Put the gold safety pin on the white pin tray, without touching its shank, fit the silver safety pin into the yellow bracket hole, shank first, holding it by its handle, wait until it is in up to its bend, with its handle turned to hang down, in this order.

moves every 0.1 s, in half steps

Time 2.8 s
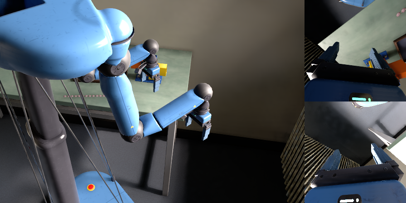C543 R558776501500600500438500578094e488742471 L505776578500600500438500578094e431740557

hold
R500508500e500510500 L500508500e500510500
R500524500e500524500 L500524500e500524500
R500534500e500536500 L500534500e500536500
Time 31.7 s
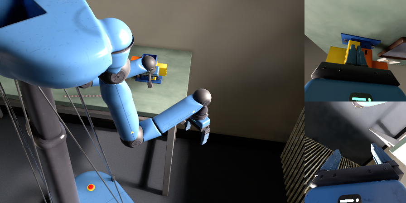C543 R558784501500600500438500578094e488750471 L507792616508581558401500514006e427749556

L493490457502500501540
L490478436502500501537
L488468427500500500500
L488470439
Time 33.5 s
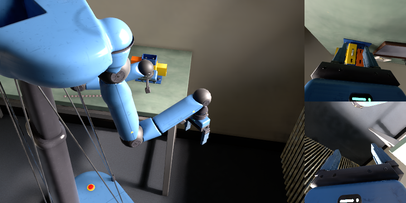C543 R558784501500600500438500578094e488750471 L504785598508581558401499514050e422750552

done
